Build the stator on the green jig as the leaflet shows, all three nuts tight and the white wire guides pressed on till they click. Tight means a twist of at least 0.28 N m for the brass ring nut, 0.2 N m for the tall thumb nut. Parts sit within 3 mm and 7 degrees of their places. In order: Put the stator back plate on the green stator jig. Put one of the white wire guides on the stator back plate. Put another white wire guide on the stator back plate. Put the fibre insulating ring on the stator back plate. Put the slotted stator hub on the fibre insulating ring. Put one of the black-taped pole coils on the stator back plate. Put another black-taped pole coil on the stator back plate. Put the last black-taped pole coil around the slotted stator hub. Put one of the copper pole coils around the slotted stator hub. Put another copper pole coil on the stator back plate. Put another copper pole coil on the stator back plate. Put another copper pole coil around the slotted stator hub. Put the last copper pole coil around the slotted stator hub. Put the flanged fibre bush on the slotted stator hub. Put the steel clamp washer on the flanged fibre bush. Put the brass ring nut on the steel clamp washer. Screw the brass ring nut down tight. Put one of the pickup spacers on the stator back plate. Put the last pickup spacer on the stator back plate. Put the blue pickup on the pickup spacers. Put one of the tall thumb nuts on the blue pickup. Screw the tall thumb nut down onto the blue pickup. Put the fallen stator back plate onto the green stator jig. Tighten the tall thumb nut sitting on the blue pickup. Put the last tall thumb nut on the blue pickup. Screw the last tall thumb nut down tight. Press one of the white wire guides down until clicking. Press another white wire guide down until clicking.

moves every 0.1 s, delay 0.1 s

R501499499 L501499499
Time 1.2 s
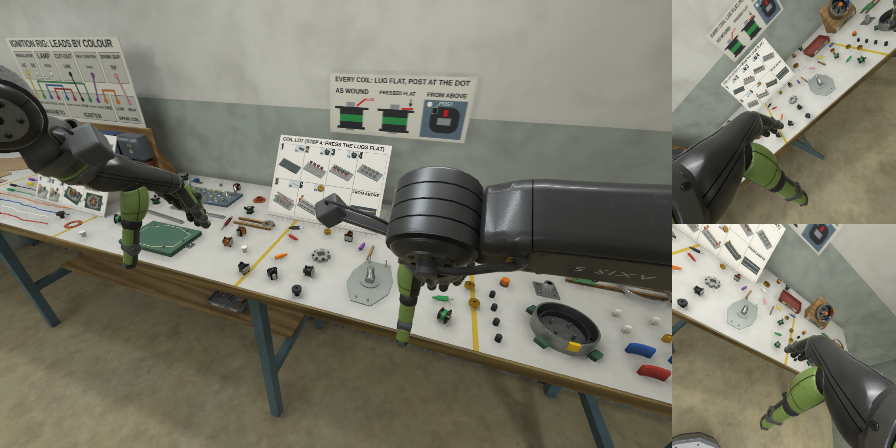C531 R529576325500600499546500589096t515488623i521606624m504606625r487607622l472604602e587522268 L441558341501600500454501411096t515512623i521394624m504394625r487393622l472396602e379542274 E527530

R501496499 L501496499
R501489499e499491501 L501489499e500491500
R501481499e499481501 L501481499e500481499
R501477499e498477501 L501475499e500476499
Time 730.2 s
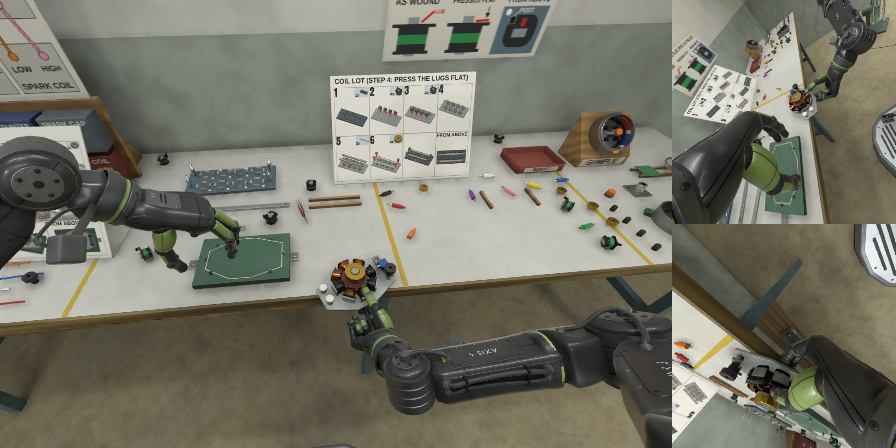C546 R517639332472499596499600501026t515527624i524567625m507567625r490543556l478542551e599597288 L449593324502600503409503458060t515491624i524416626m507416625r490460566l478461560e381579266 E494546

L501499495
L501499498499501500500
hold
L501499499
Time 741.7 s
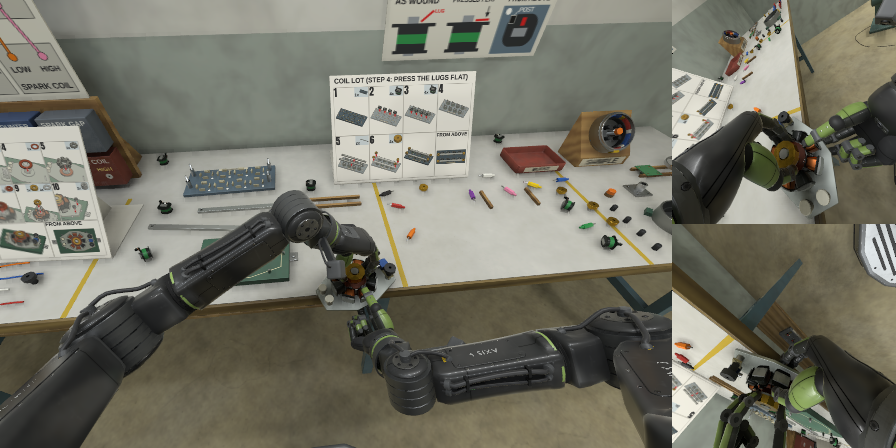C546 R516639331472499596499600501027t514526624i524568625m506569625r490543556l478542551e599597288 L511628342500600500410500457036t515477624i524428625m506425625r490457556l478458551e428596292 E494546

Rt500492500i500505500m500505500r500500501l500500501
R499496499t500488500i499510499m500510499r500499504l500498504
Rt501491500i499509499m500510499r500497505l500499503
Rr500498506l501498505
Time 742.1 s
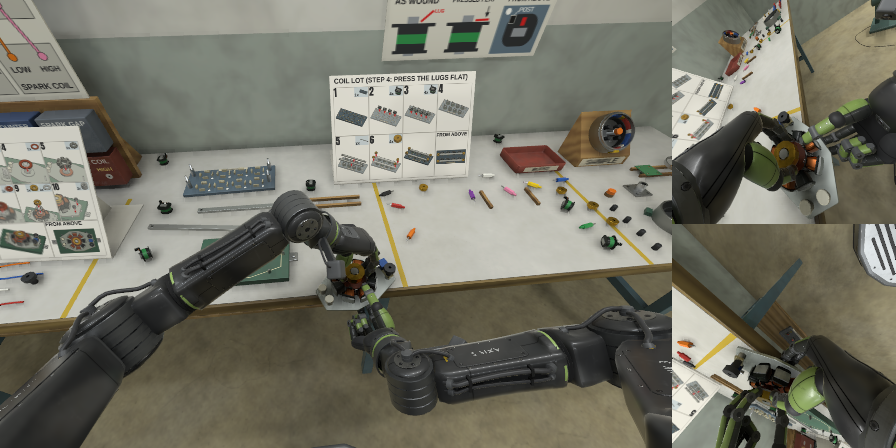C546 R516637331472499596499600501044t514518624i524577625m506577625r490542557l478541552e599596288 L511628342499600500410500457036t515477624i524428625m506425625r490457556l478458551e427596292 E494546

Rt500499500i500499500m501499500r500500504l500500503
Rr500500504l500500503
R499499498m500496501l500500502
R498499498r500500502
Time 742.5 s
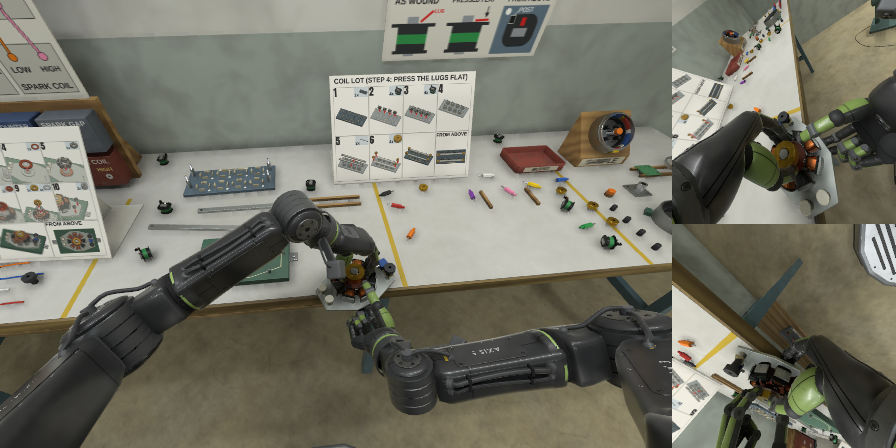C546 R516637331472499596499600501052t515514624i523580625m507581625r490541564l478540557e599596288 L511628342499600500410500457036t515477624i524428625m506425625r490457556l478458551e427596293 E494546

R498499498l501499502
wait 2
L499497499
L499496499
L499494499t502478494i498513497
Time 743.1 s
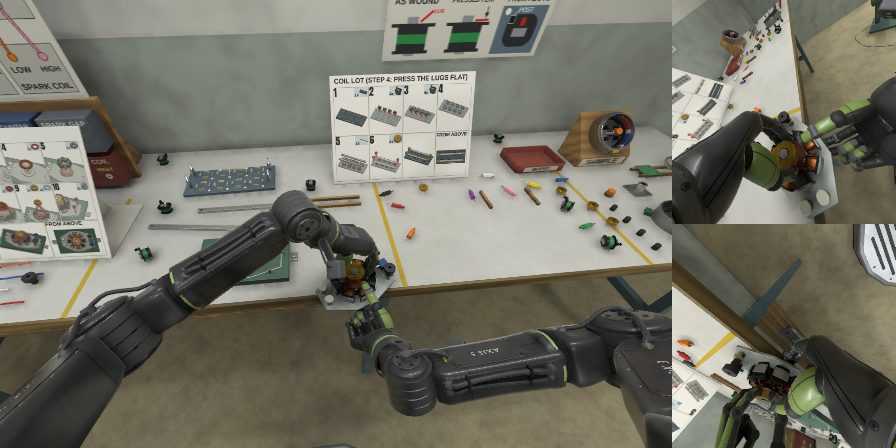C546 R516637331472499596499600501051t515514624i523580625m506579626r490541566l479539560e598597288 L511628342499600500410499457036t515477624i524428625m506425625r490457556l478458551e427596293 E494546

L499493499t502474492i498515496m500512496
L500492499501500499500t503471491i498516496m500514496
L500491499t503470490i498517496
Lm500515495
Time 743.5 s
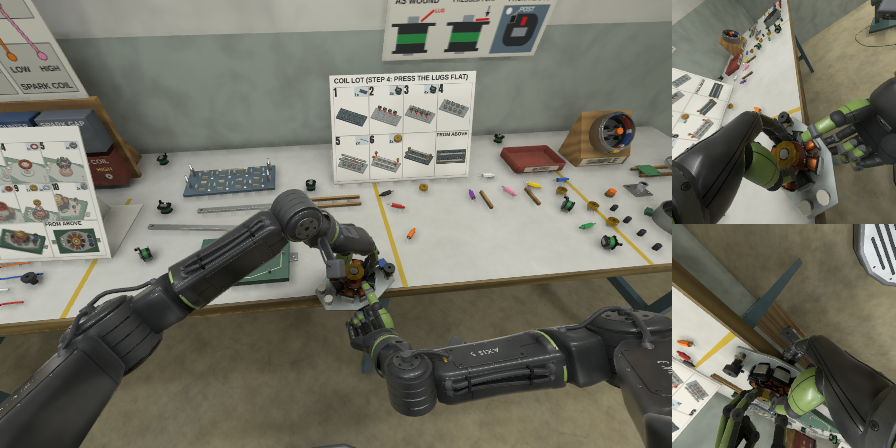C546 R516637330472499596499600501051t515514624i523580625m506579626r490541566l479539560e598597288 L511627342499600500410499457036t515477624i524428625m506425625r490457556l478458551e427596292 E494546

L500494499
hold
hold
R502499490
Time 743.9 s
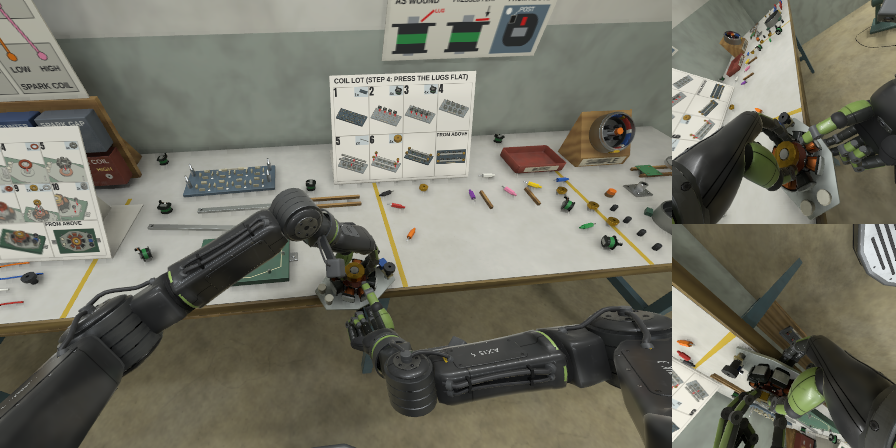C546 R516637330472499596499600501051t515514624i523580625m506579626r490541566l479539560e598597288 L511627342500600500410500457035t515477624i524429625m506425625r490457556l478458551e427596292 E494546

R505499480
R507499472
R508499470
R505498481500501501500 L498492499500501500500
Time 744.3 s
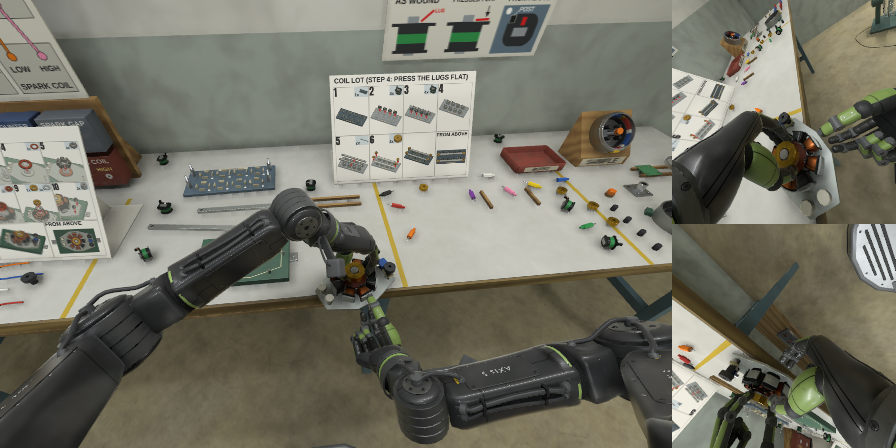C546 R519637321471499596499600501051t515514624i523580625m506579626r490541566l479539560e600598284 L511627342500600500410500457035t515477624i524429625m506425625r490457556l478458551e427596292 E494546

R501497494498503503500 L496489500500502500500
R499495501496505504500 L493482501501502499500
R498493502495506505500 L490479501501503499500
R498490503493508507500 L484479502500504500500
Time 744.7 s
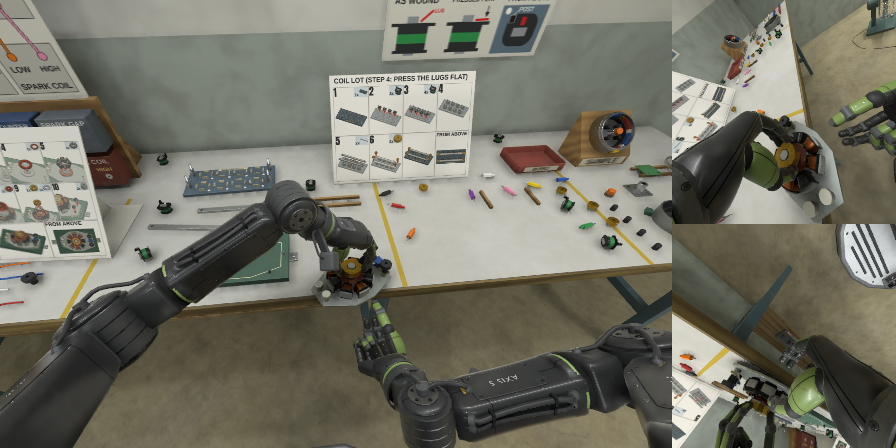C546 R520636319477502597494600497051t515514624i523580625m506579626r490541566l479539560e601599282 L509622342500600501409501459033t515476624i524430625m506427625r490457556l478458551e426594293 E494546

R499489503491511509500 L478489503499504501500t502479492i499511497m500511497
R499488505490512510500 L473495505500505500500t501491497i499507498m500507499
R498488505491512509500 L470497506500505500500t498515508i501496503m500496505r500503510l501503509
R498488505491512509500 L469499507500505500500t498514508i501497503m500496505
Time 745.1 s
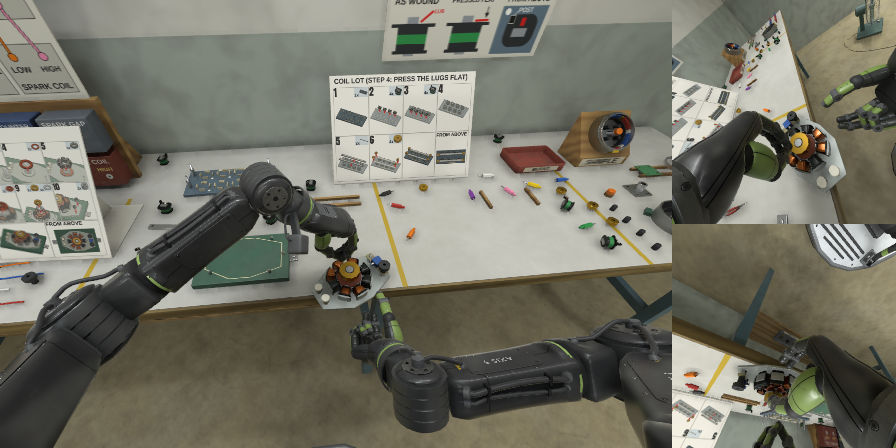C546 R520632322492513599479597485051t515514624i523580625m506579626r490541566l479539560e599599285 L499617345500600502406501466000t517450617i523443623m506443621r490457556l478458551e421591294 E494546

R498488505490512510500 L468500507500505500500t499510506i501499502m500498504
R498488506490512510500 L468501506500505500500t500499502i500504501m500503501
R498488506491511509500 L469501506500505500500t500496500i500505500m500505500
R498488506491511509500 L469500506500505500500t500495500i500506500m500506500
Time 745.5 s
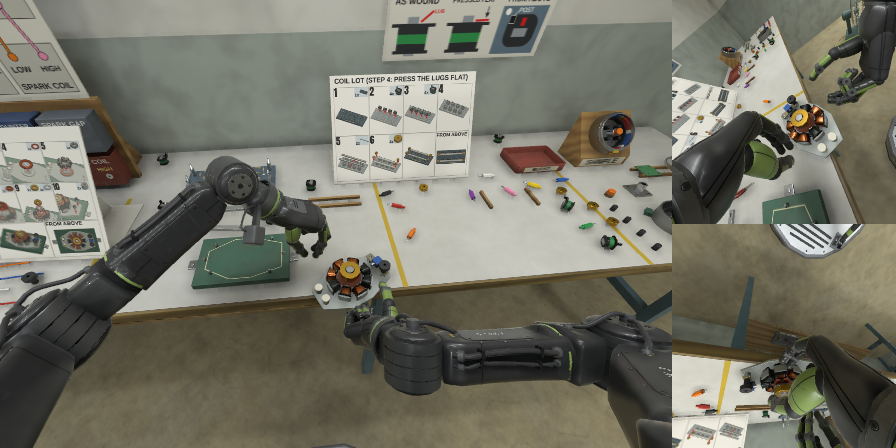C546 R520627324507528596462589477051t515514624i523580625m506579626r490541566l479539560e596599287 L486617348501600502404501473005t515461624i524442626m506441626r490460566l479461559e413590291 E494546

R497489507490512510500 L470499506500505500500i500506500m500505500
R497490507490512510500 L471500506500505500500m500505500
R497489507491511510500 L472500505500505500500t501490496i499506497m500505497r500500499l500500499
R496489508491511509500 L472499506500505500500t502477490i497512494m499510494r500500497l500500497
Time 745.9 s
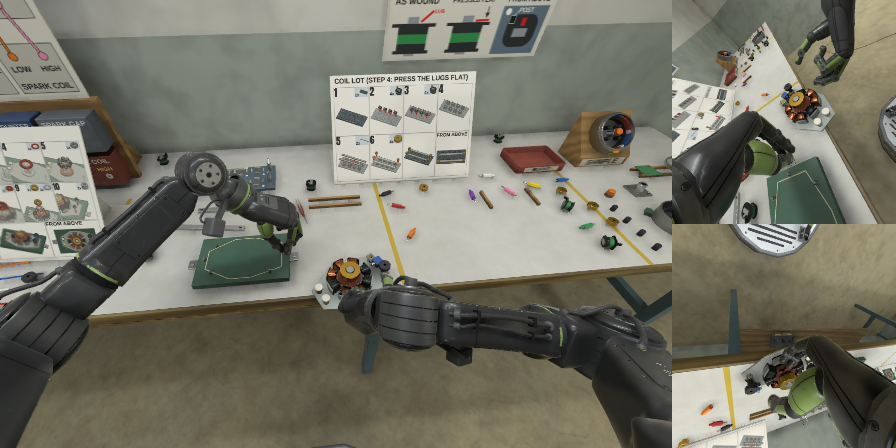C546 R520624327518544588445579472051t515514624i523580625m506579626r490541566l479539560e594599290 L472618351501600502402501481000t515458625i524448626m506447626r490460566l479461559e408588289 E494546

R496490508490512509500 L472499506500505500500t504468483i496516492m499514491l501500497
R496490508490512510500 L472499506500505500500r500500497l501499497
R495490508491512510500 L472499505500505500500t505472485i497516493m500513493r500500497l501499498
R495491508491512509500 L473499505500505500500i501518492r500500497l500499498
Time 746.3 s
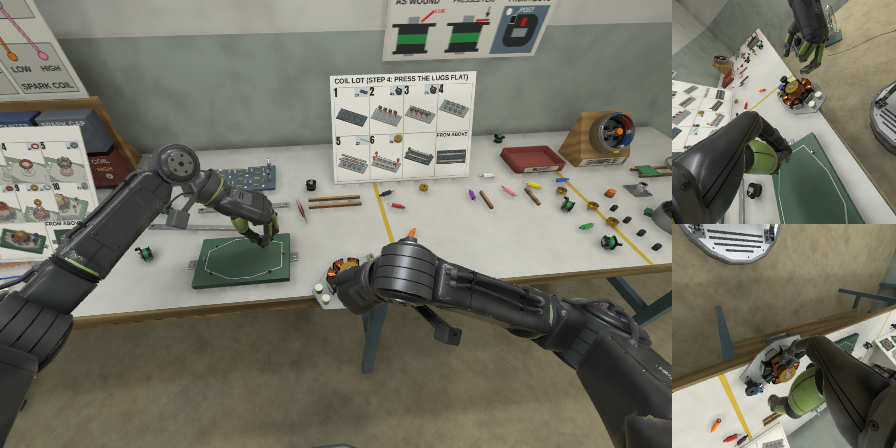C546 R518620331525559576429565473051t515514624i523580625m506579626r490541566l479539560e590599292 L460617354502600502401502489000t513453623i518447626m505449624r490460562l479460556e405586288 E494546

R494491508490511509500 L474499505501504500500r500500497l500500498
R494491508490511510500 L478499504501504500500i496515493r500499497l500500498
R494491507491511510500 L483499503500503501500r500499497l500499498
R495491507491512510500 L489498502500502501500i499518492l500499498
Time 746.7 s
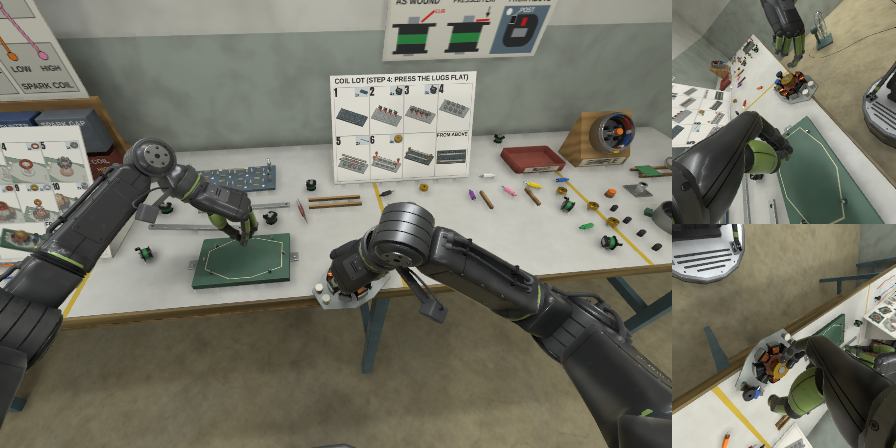C546 R515617334528574561416550478051t515514624i523580625m506579626r490541566l479539560e586600295 L449618357502600502400502495000t513451622i519446626m505449624r490459558l479460553e403584288 E494546

R495491507491512510500 L493498501500502500500r500499498
R494492507491511509500 Ll500499499
R493492506490511509500 Lt504476487i495514493r500499499
R493492505490512510500 Lt504478487i495511494m500512493r500499500
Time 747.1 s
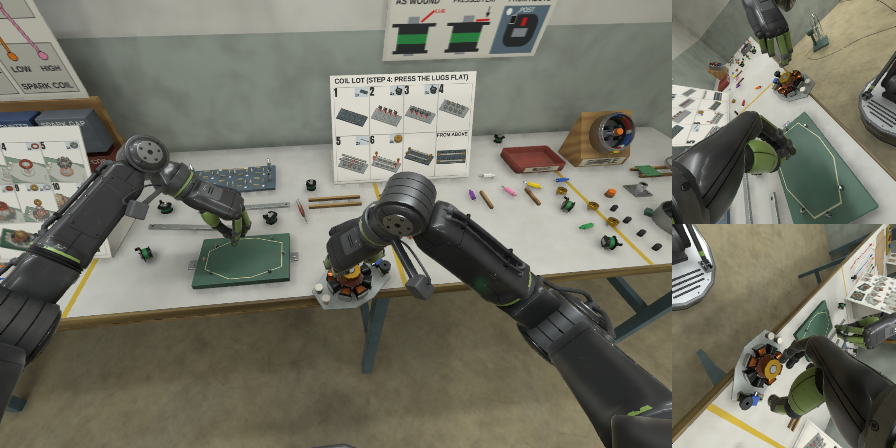C546 R512614337526586545407535488051t515514624i523580625m506579626r490541566l479539560e582600296 L446617357502600502400502497000t515449622i525452625m505449624r490458556l478458551e403582289 E494546

R493492505491512510500
R494493505491511509500 Lt504477486i495512494
R494492504491511509500 Lt504479488
R493492504491512510500
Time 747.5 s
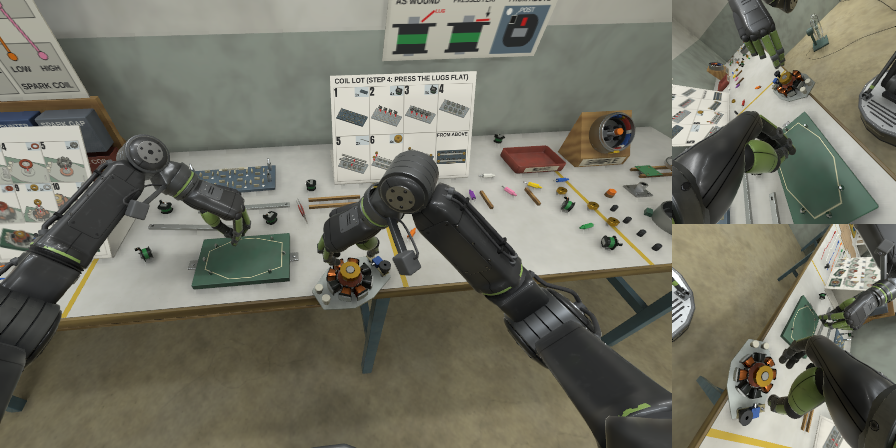C546 R509611339520594527402520501051t515514624i523580625m506579626r490541566l479539560e577601297 L447617357502600502400502497000t515446620i525451624m504452623r490458556l478458551e403582289 E494546

R493493504490512510500 L500499499r499499499
R493493503490511510500
R493493503491511509500
R494494503493509507500
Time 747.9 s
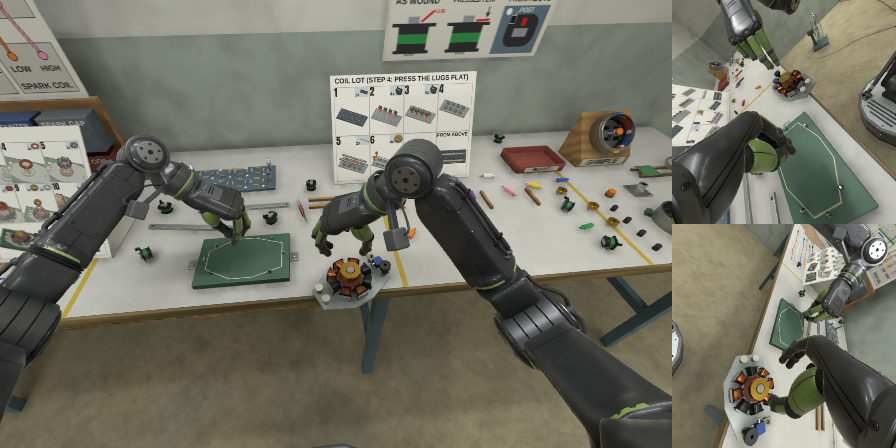C546 R505609340508599510402506517051t515514624i523580625m506579626r490541566l479539560e574602297 L446617357502600502400502497000t515446620i525451625m504452623r490457556l478458551e403582288 E494546

R496495502494507506500
R498496500496506505500 Lt503481489
R499497500498504503500
hold
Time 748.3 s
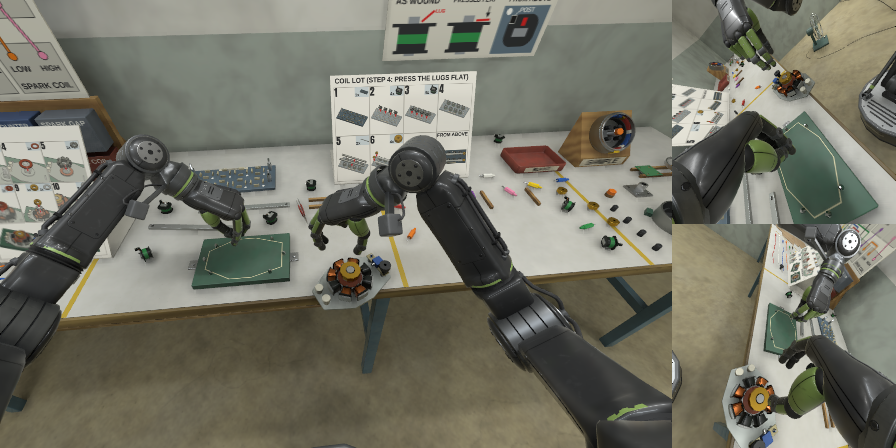C546 R503607340500600501404500527051t515514624i523580625m506579626r490541566l479539560e572603297 L446617357502600502400502497000t515446620i525451625m504452623r490457556l478458551e403582288 E494546

hold
R500499499500500500500
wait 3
R502499499 L502499499
hold
R502499499
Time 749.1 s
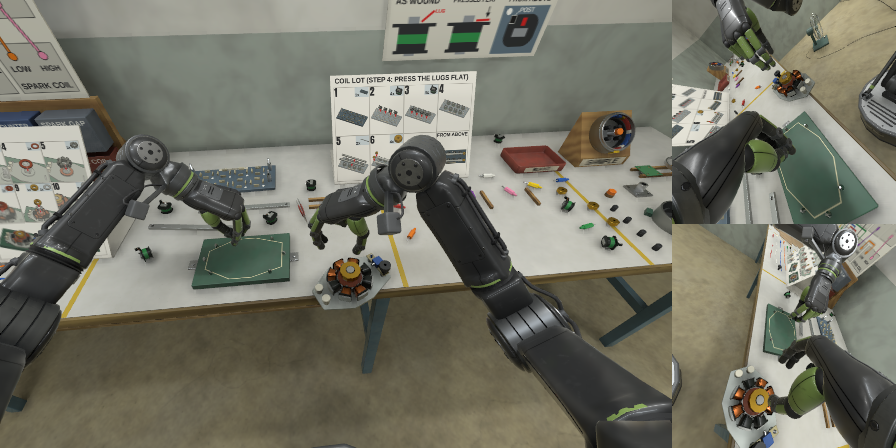C546 R503607341500600500404500528051t515514624i523580625m506579626r490541566l479539560e572603297 L447617358502600502400502497000t515445620i525451625m504452623r490457556l478458551e403582289 E494546

hold
hold
hold
B502497505
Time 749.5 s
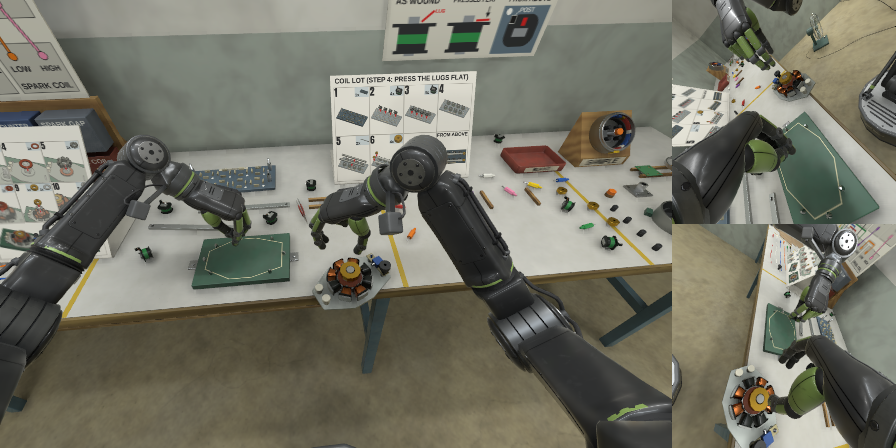C546 R503607341500600500404500528051t515514624i523580625m506579626r490541566l479539560e572603297 L447618357502600502400502497000t515445620i525451625m504452623r490457556l478458551e403582289 E494546

B506490519
B513482536
B518475549
B520471555
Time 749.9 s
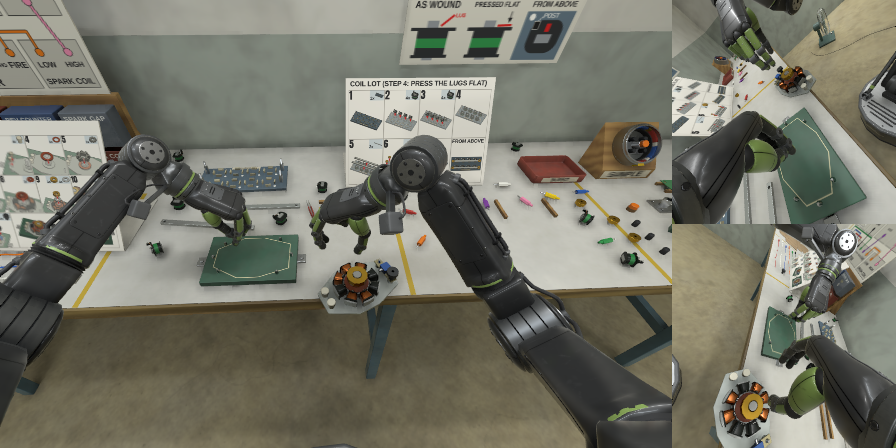C546 R504607341500600501404500528051t515514624i523580625m506579626r490541566l479539560e573604296 L447617358502600502400502497000t515445620i525451625m504452623r490457556l478458551e404582291 E494546

B519473552
B515480540
B508489523
hold
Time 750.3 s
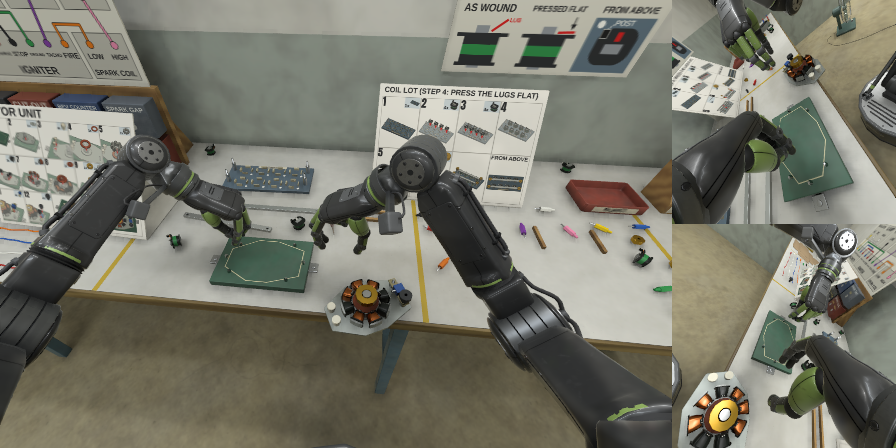C546 R503607340500600500404500528051t515514624i523580625m506579626r490541566l479539560e570603295 L446618357501600502400501497000t515445620i525451625m504452623r490457556l478458551e402582288 E494546

hold
hold
hold
hold
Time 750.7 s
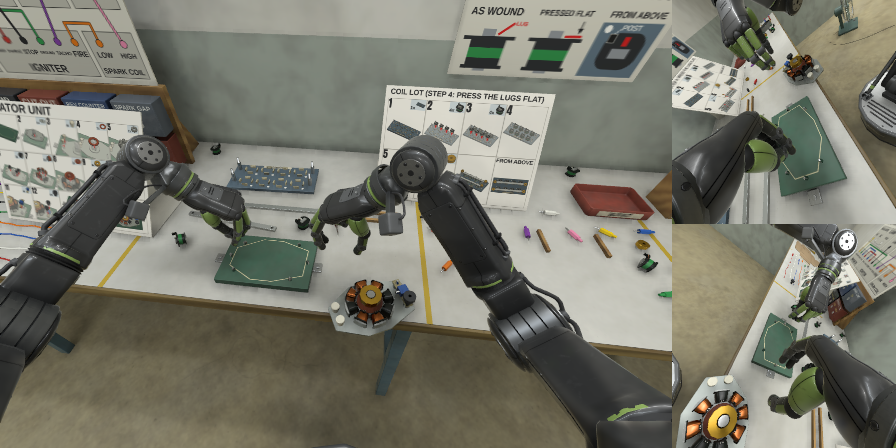C546 R503607341500600501404500528051t515514624i523580625m506579626r490541566l479539560e572604297 L447617358502600502400502497000t515445620i525451625m504452623r490457556l478458551e403583289 E494546

hold
hold
L500498498
hold
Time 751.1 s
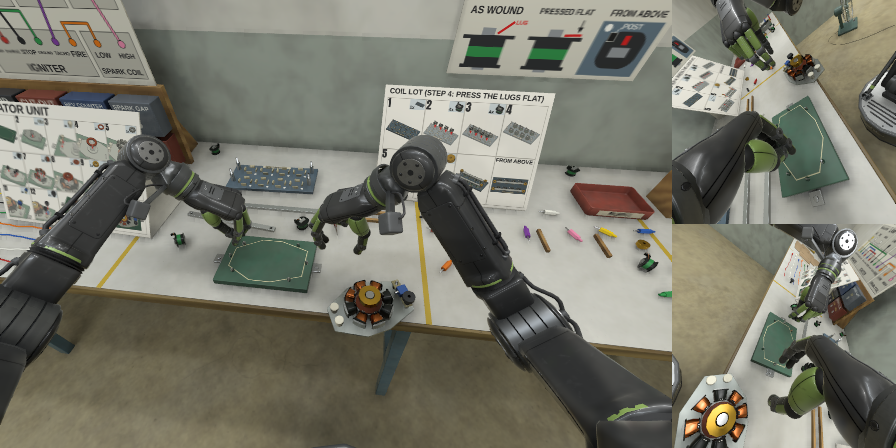C546 R503607340500600500404500528051t515514624i523580625m506579626r490541566l479539560e572603297 L447618357502600502400502497000t515445620i525451625m504452623r490457556l478458551e403582288 E494546

hold
R503499498500498500500t500503500i500499500m500498499 L503499498500498500500t503487492i496509496m501506496r500500501
R506500497500496500500t501513499i500494500m500493499r500500499l500500499 L505498496500496500500t501510502i499492501m501490501l501502503
R509501496500494500500t500503500i500499500m500498500r500500501l500501500 L508498494500493500500t500537505i501473502m501474503r500502505l501502506
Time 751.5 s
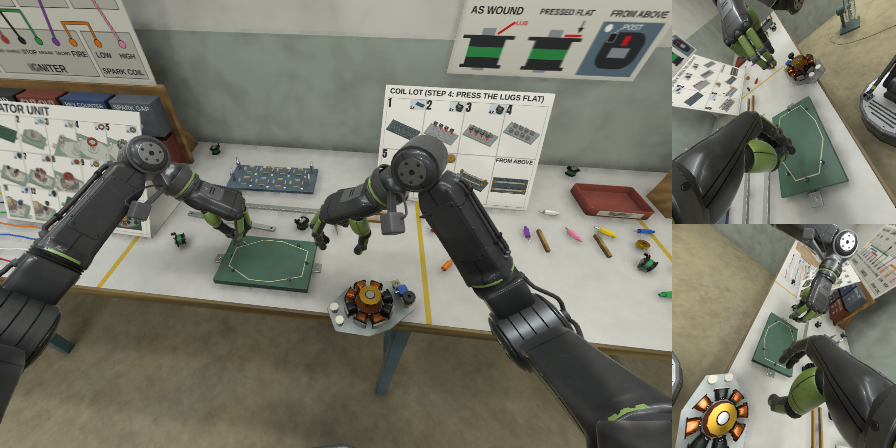C546 R504607340500600500403500526048t515516624i523579625m506578625r490541566l479539560e572603297 L447617357502600502400502495000t515445620i524450625m505452623r490457556l478458551e403583288 E494546

R513501494500491500500t501514498i500493499m500493499r500500499l500500499 L511498493500490500500t500544506i500466501m501469503r500503509l501502507
R517501492500488500500t500497501i501499501m500501501r500500501l500500501 L514497490500486500500t500536504i499479500
R520502491500485500500i501500501 L517497488500483500500t499519500i499488499m501484500l500501503
R521504491500484500500 L518497487500483500500r500500502
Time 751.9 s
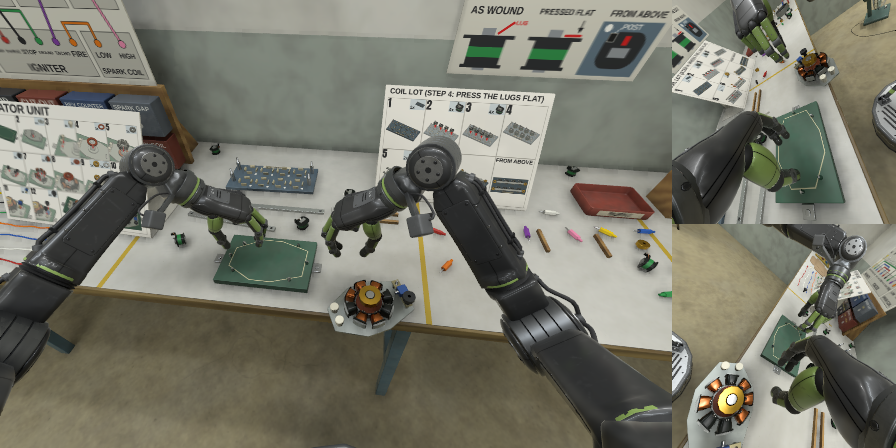C546 R510608338500600500401500510036t515523624i524574625m506574625r490540566l479539559e576603296 L453617354501600502403502477052t516486625i524419626m506420626r490460565l479461559e400585284 E494546

R521504491500484500500m500501500e518494497 L518497488500483500500t499505499
R521505491500484500500e521491498 L518497488500482500500
R521506492500484500500e519492498 L518498487500482500500
R520507492500483500500e517491498 L519499487499482500500
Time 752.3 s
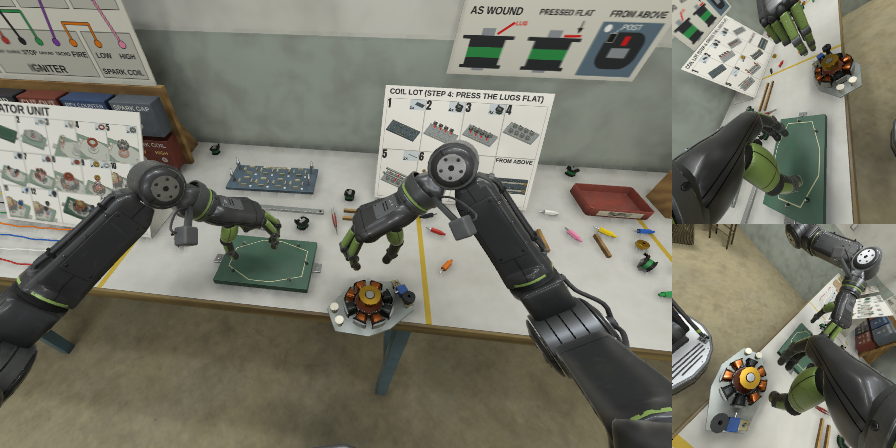C546 R519610334500600500401500485042t515519625i524575626m506576626r490541566l479539560e584601294 L460616349501600502412502452064t515493624i524414626m506413625r490460566l478461560e397588280 E494546

R519508492500483500500e517490498 L518498488499482500500
R519509492500484499500e515492498 L518498488500482500500
R519510491500484499500e514492498 L518500487500482500500
R518510491500484500500e514490498 L518499488500483500500
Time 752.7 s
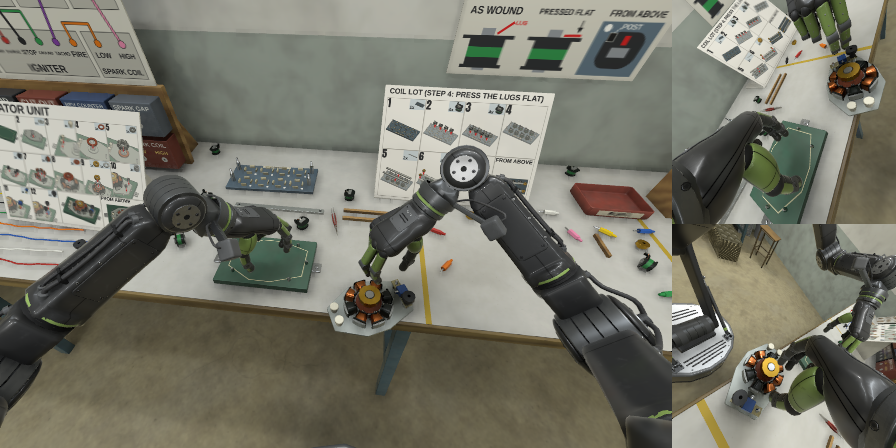C546 R527615331500600500408500461042t515519625i524575626m506576626r490541566l479539560e592597293 L468616343500600502429501430064t515493624i524414626m506413625r490460566l478461560e397591278 E494546

R517510492500485500500e514488499 L518499488500483500500
R515509494500487499500e512489500 L518501487500482500500
R511507495500490499500e507493500 L518501488500482500500
R508505496500493500500e505495500 L517501488500482500500
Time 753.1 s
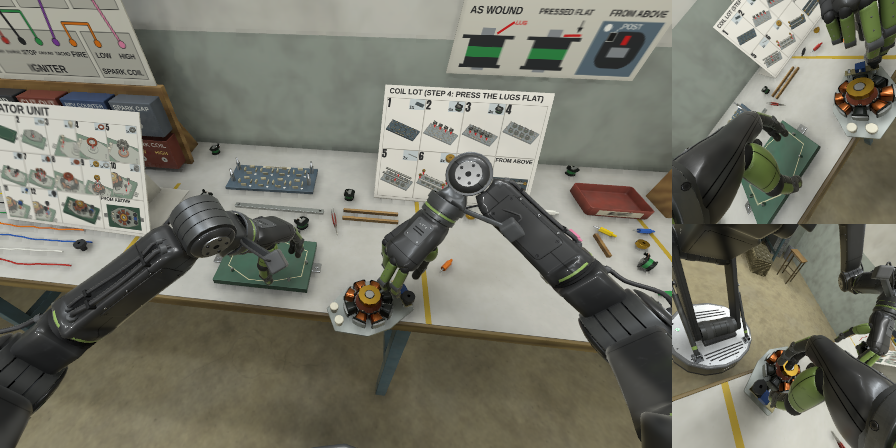C546 R535619328500600500419500442042t515519625i524575626m506576626r490541566l479539560e598593292 L476616338500600502450501413064t515493624i524414626m506413625r490460566l478461560e402595279 E494546

R505503497500495500500e504495500 L517502488499482500500
L517502487499483500500
L518502487500483500500
L517503488500482500500
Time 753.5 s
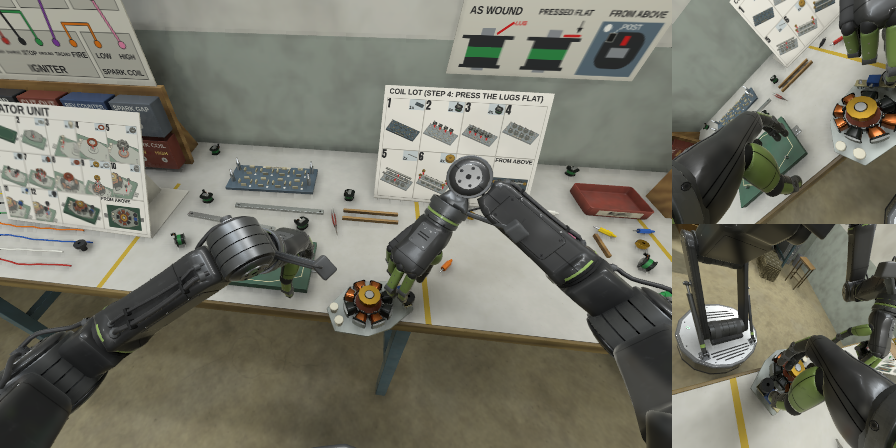C546 R537621327500600500423500437042t515519625i524575626m506576626r490541566l479539560e600591292 L484618333500600501475501403064t515493624i524414626m506413625r490460566l478461560e411600282 E494546

L517503488500482500500
L517504488500482500500e528507507
L517504487500482500500e527501510
L517503488499483500500e525496512
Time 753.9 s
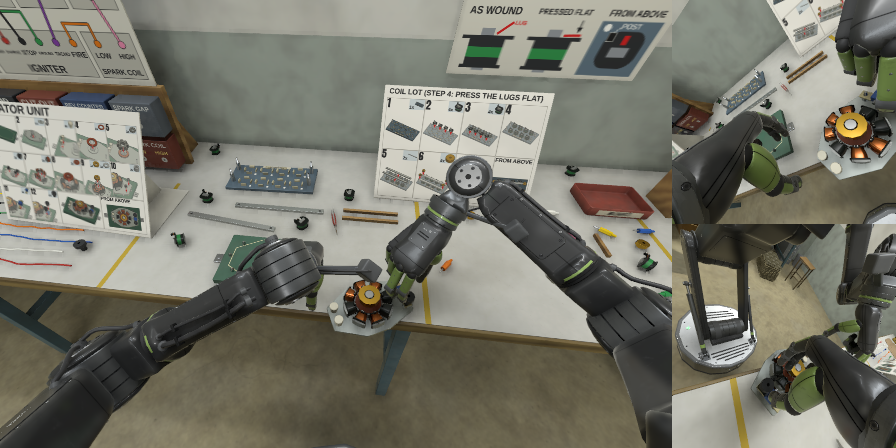C546 R536621327500600500422500437042t515519625i524575626m506576626r490541566l479539560e600591292 L491620328500600501503501400064t515493624i524414626m506413625r490460566l478461560e423605284 E494546

L517503488499484500500e521486518
L515503490500486500500e510468528
L510502492500488500500e504460530
L506501494500492500500e504469521
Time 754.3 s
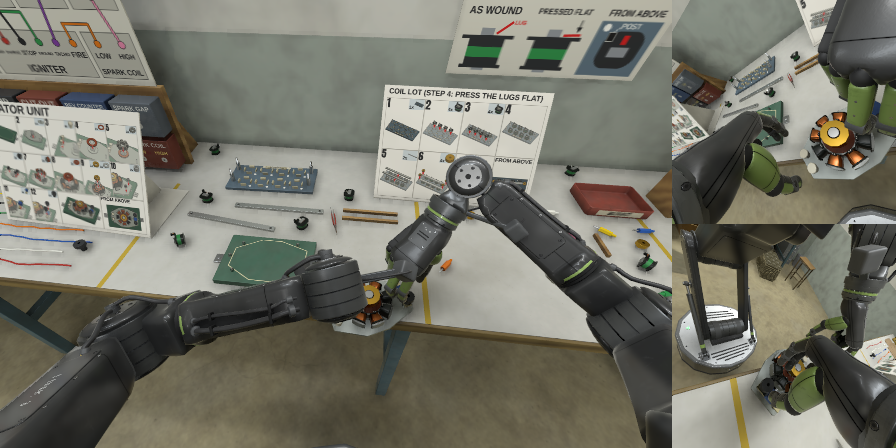C546 R536621327500600500422500437042t515519625i524575626m506576626r490541566l479539560e599591292 L498622324500600500526500403064t515493624i524414626m506413625r490460566l478461560e431598293 E494546

L504501496500495500500e505481512
Le503491506
hold
L499499498
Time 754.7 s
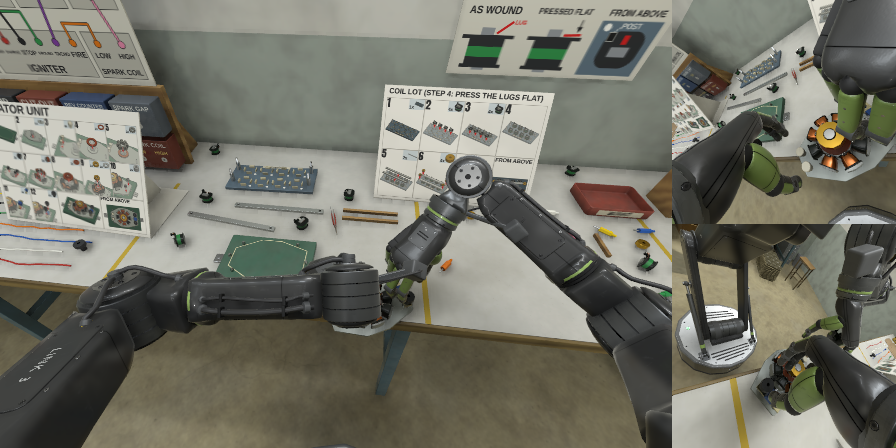C546 R536621327500600500422500437042t515519625i524575626m506576626r490541566l479539560e599591292 L500622323500600500533501405064t515493624i524414626m506413625r490460566l478461560e433588299 E494546

hold
hold
hold
L499499499
R498499499 L498499499
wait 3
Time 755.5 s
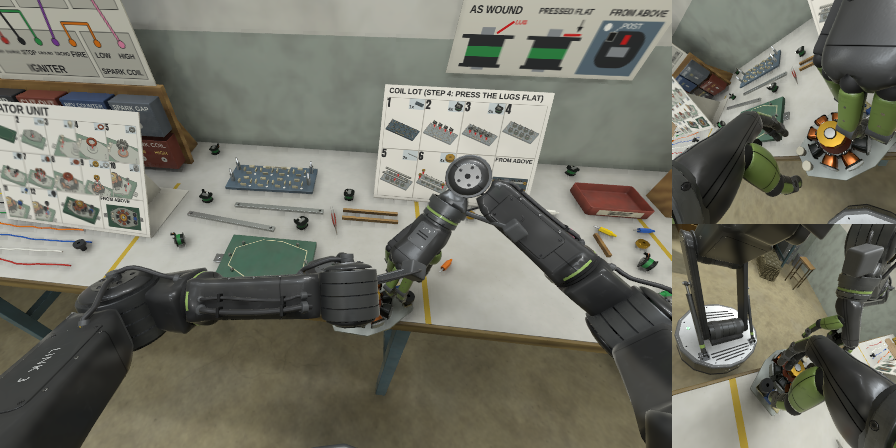C546 R536620327500600500422500437042t515519625i524575626m506576626r490541566l479539560e599591292 L500622322500600500532500405064t515493624i524414626m506413625r490460566l478461560e433588299 E494546

R502503499500499500500i500499500m500499500 L503506500e502495502
R504508500 L506513500e504492504
R504513500500499500500 L505516500e503492505
R501516499t500501500 L501518499e500494503
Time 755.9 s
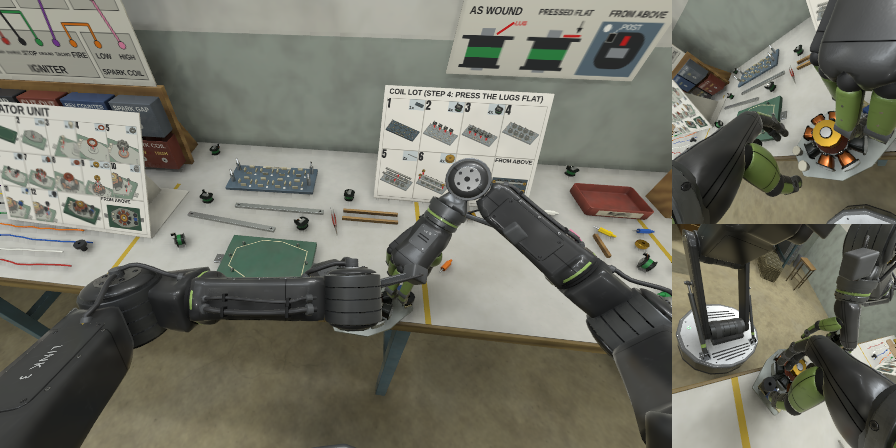C546 R537623327500600500423500436041t515519625i524575626m506575626r490541566l479539560e600592291 L501626323500600500533500405064t515493624i524414626m506413625r490460566l478461560e434587300 E494546

R499515499 L499517499e499499500
R498513499 L499514499e499503498
R499510499 L499512499
R500507499 L499508499
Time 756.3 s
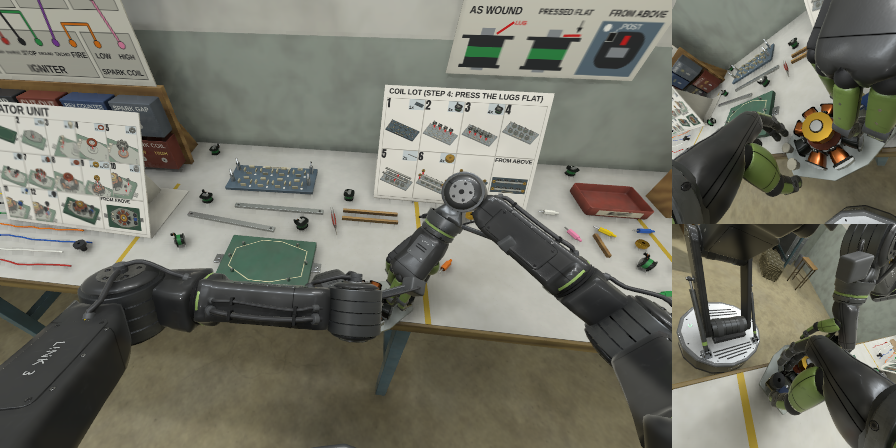C546 R537630327500600500423500436040t515519625i524575626m506575626r490541566l479539560e599594290 L502633323500600500532500405064t515493624i524414626m506413625r490460566l478461560e434586300 E494546

R500504499 L499504499
hold
hold
hold
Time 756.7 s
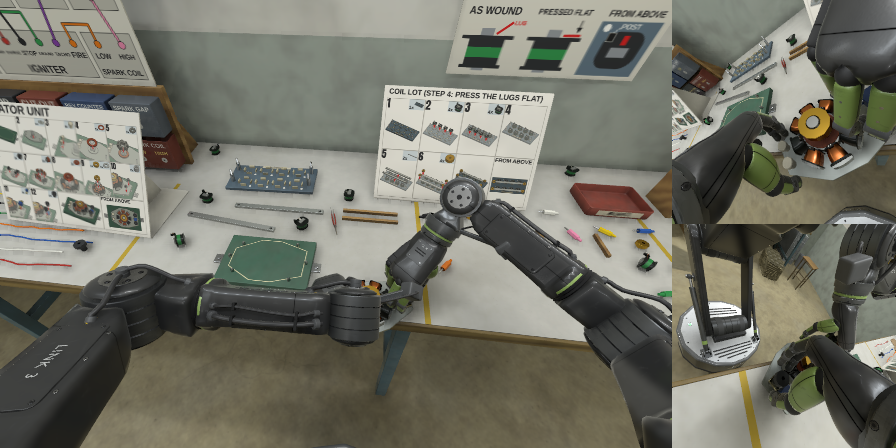C546 R537632327500600500423500436040t515519625i524575626m506574625r490541566l479539560e599594289 L502636323500600500533500405064t515493624i524414626m506413625r490460566l478461560e433587299 E494546

Rt500506500i500494500m500495500 Lt500493501i500503500m500505500
hold
Rt500505500i500493500m500495500 Lt500495500i500503500m500505500
Rt500505500i500493500m500495500 Lt500497500i500504500m500505500
Rt500505500i500493500m500495500 Lt500497500i500504500m500505500
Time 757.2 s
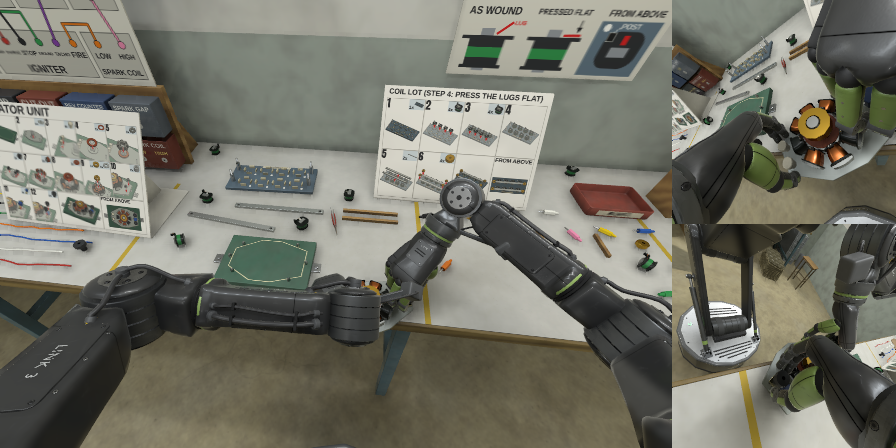C546 R537632327500600500423500436027t515525625i524567626m506568625r490541566l479539560e599595289 L502636323500600500533500405053t515486625i524417626m506419626r490460566l478461560e433587299 E494546

Rt500505500i500493500m500495500 Lt500497500i500505500m500505500
Rt500500499i500493500m500495500 Lt500496500i500506500m500506500
Rt500502499i499497499m500499500 Lt500496500i500506500m500506500
Rt501512497i498494497m500496498r500500499l500500499 Lt500496500i500507500m500500499
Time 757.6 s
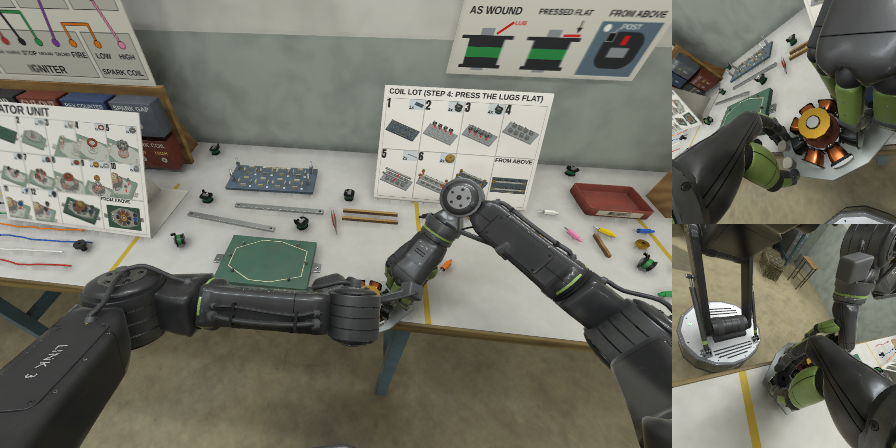C546 R537632327500600500423500436020t515527625i525561627m506563626r490541566l479539560e599594289 L502636323500600500533500405044t515483625i524424626m506424626r490460566l478461560e433587299 E494546

Rt502523494i498490496m500492496r500500497l501500497 Lt500500499i500507499
Rt502528490i498486495m500489495 Lt500497499i500503499m500504499
Rr500500497l501500497 Lt501488498i499505499m500509499r500500498l501500498
Ri497485495r500500497 Lt502479496i498509498m500512497r500500497l501500497
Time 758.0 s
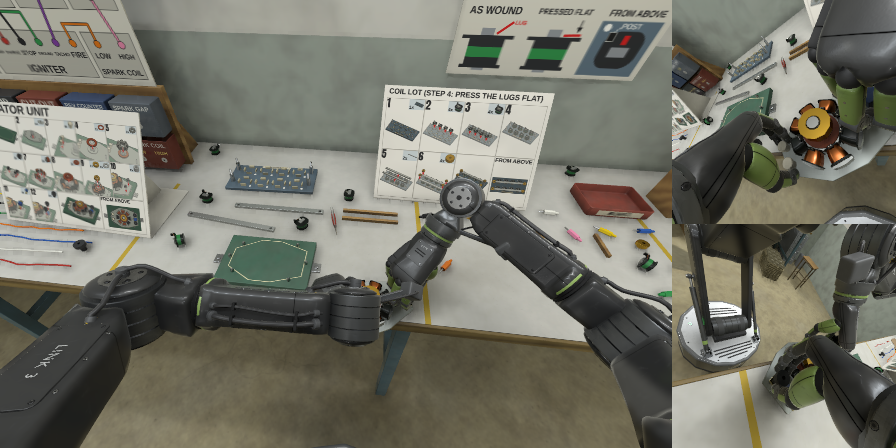C546 R537632327500600500423500436017t516530624i525561626m506563625r490540564l479539557e599594289 L501636323500600500533500405041t515482624i524428625m506425625r490460566l478461560e433587299 E494546

Rm499489495l500500498 Lt502473493i498512497m500514496r500500497
Rr499500497l500500498 Li498512497r500500497l501500497
Li498513497m500515495r500500497
Rr500501497l500501498 L499498499i498512497r500500497l501499498
